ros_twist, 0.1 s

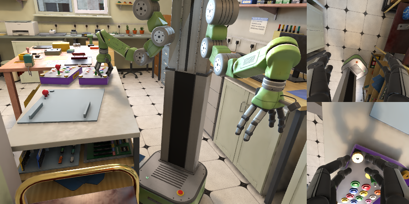R 77 -535 73, -7 -12 -99, 86 -50 0, 34, tips 18 -25 147, 18 25 146, -18 25 146, -18 -25 147. L 417 462 138, 0 0 -100, 79 -62 0, 126, tips 18 74 147, 18 -74 147, -18 -74 147, -18 74 147. Base. Camera 1109 442 494, -80 -45 -41, -50 86 3

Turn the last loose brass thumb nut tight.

right_twist: {linear: {x: 0.040, y: -0.005, z: 0.000}, angular: {x: 0.00, y: -0.01, z: 2.21}}
right_gripper: {position: 0.034}
right_thumb: {thumb_x: 0.000, thumb_y: 0.000, thumb_z: 0.000}
right_index: {index_x: 0.000, index_y: 0.000, index_z: 0.000}
right_middle: {middle_x: 0.000, middle_y: 0.000, middle_z: 0.000}
right_ring: {ring_x: 0.000, ring_y: 0.000, ring_z: 0.000}
left_twist: {linear: {x: 0.000, y: 0.000, z: 0.000}, angular: {x: 0.00, y: 0.00, z: 0.00}}
left_gripper: {position: 0.126}
left_thumb: {thumb_x: 0.000, thumb_y: 0.000, thumb_z: 0.000}
left_index: {index_x: 0.000, index_y: 0.000, index_z: 0.000}
left_middle: {middle_x: 0.000, middle_y: 0.000, middle_z: 0.000}
left_ring: {ring_x: 0.000, ring_y: 0.000, ring_z: 0.000}
cmd_vel: {linear: {x: 0.000, y: 0.000}, angular: {z: 0.00}}
